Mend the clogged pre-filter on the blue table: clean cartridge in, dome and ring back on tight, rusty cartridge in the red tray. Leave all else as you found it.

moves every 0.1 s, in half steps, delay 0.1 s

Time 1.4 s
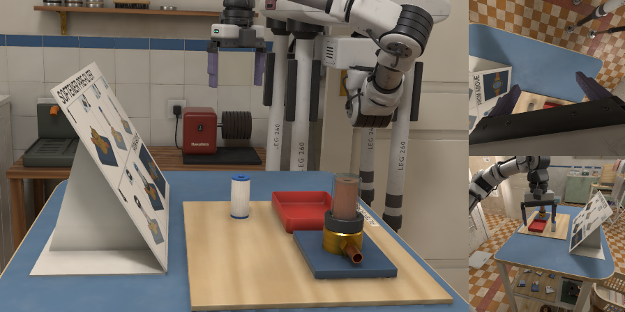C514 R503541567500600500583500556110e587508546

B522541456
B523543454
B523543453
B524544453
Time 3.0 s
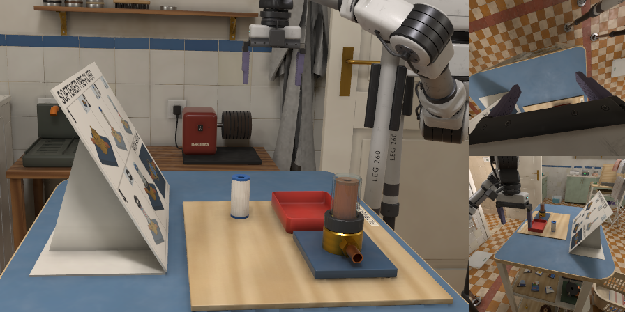C514 R523541580500600500600500509110e586508520

B511522476
B509518480
B507515485
B506511489
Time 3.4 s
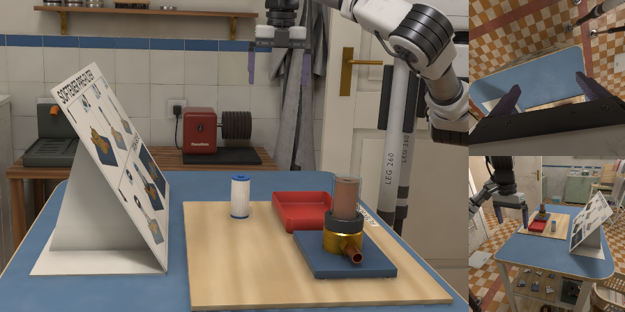C514 R526541581500600500600500501110e585508517

B504507493
hold
hold
hold
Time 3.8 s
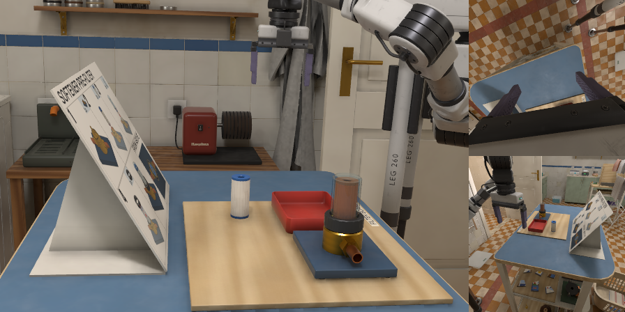C514 R527541581500600500600500499110e584508515

R502500477500508506470e506520478
R502500448499518513500e522534457
R502500417494534524500
R504500398488548532500
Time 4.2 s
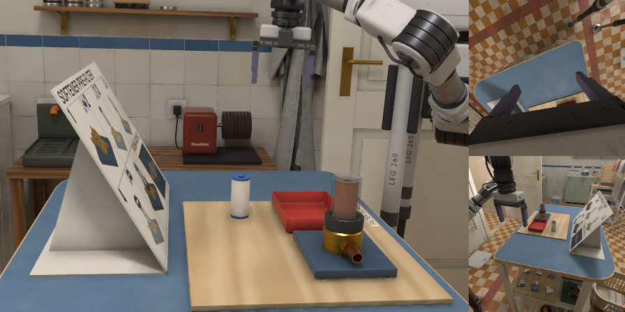C514 R527541578497600500600503495110e586512511

R505498381478560535500
R505498372468568534500
R505498372456572528500e589548447
R508496376449572520500e597528461
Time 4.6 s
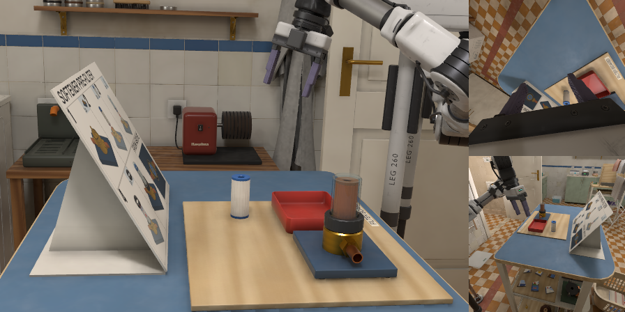C514 R528541555473596495588522457080e602524496

R510496381444572509500e601504477
R510498383441572497500e587508483
R512498383441572487500e565518487
R512498385445572480500e549524489
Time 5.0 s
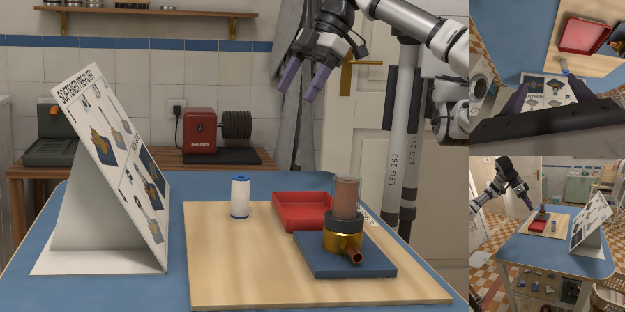C514 R530540529456588481550506414080e622528489

R515500386449572470500e540514493
R515502388455572462500e534504497
R517502388463574456500e533476508
R519502387471574454500e521474509
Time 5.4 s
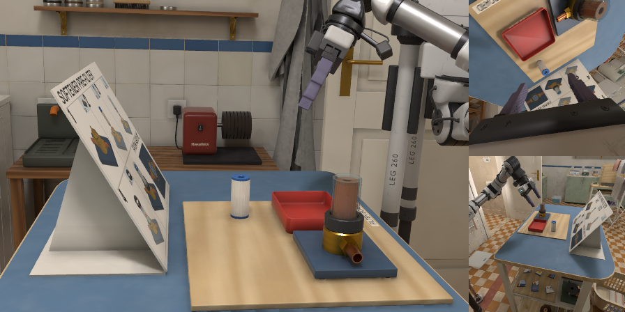C514 R533540502459586470489463408080e631532488

R521502385481576451500e497486505
R519506385493576450500e471496501
R518512390504572453500e462488504
R519516395512564460500e457476510
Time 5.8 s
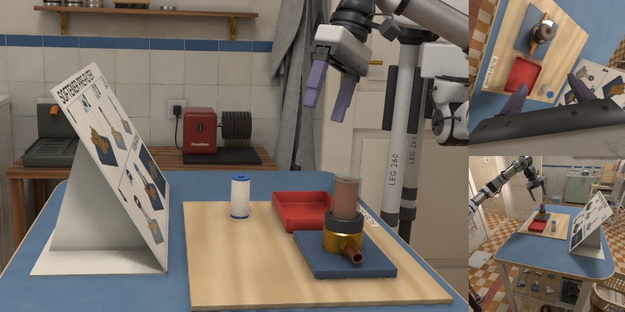C514 R537541480474593475437464431080e631529489

R517522408514552469500e453484509
R513528426516542475500e448500506
R507536450514530482500
R503540472510522489500
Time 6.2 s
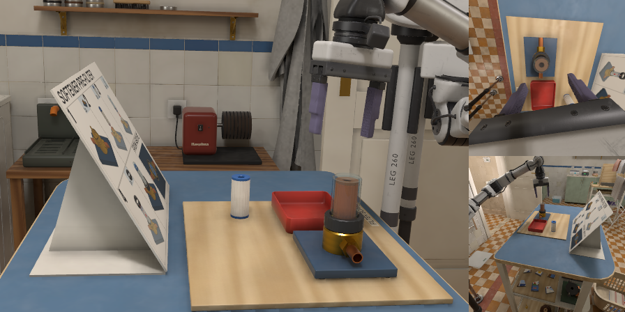C514 R541544459492599492408490463080e621526490

R501534489507512494500e489512499
R499522498e498500501
R499510502
hold
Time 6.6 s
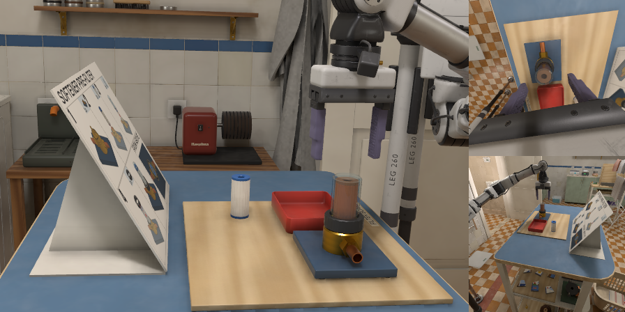C514 R543552454500600500403500476080e618528490

hold
R500500500
R500502500502504499500
R502514501502520499500
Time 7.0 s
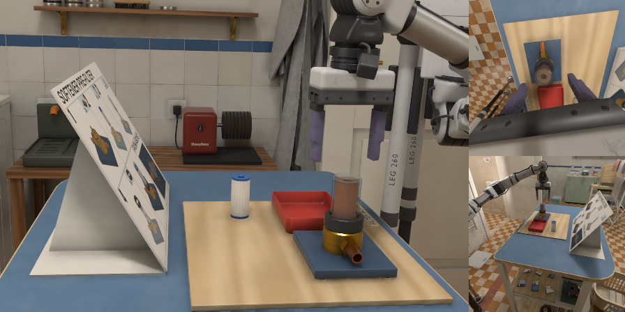C514 R543553454500600500403500476080e618528490

R505530503500540500500e519504495
R509544502498560501500e529504494
R509554502500574500500e525518491
R504562501500582500500e517534487
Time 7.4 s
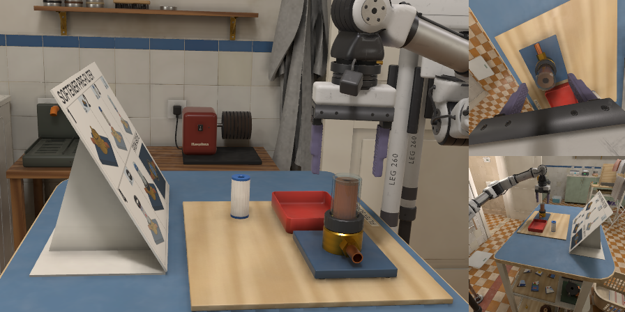C514 R544560454500600500400500509080e621529489

R500562500500582500500e513536488
R502556499500576500500
R501550502501566502500
R500542500501544502500
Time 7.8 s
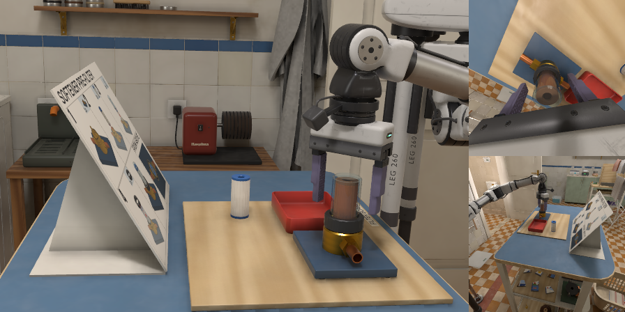C514 R544572454501600500422500562080e625537487

R500530500500520500500
R500516500
hold
hold
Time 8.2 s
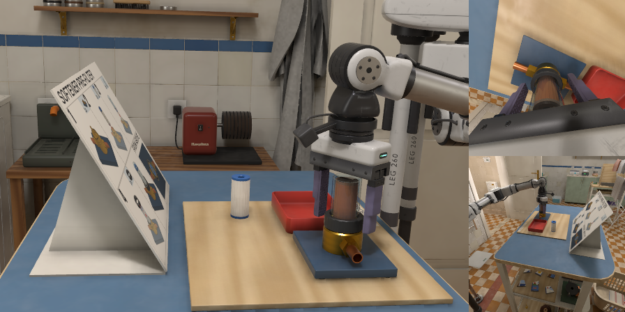C514 R544578455500600500431500573080e626541486

hold
R500500500500500500460
R500500500500500500460
R500500500500500500460
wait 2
R500500500500500500460
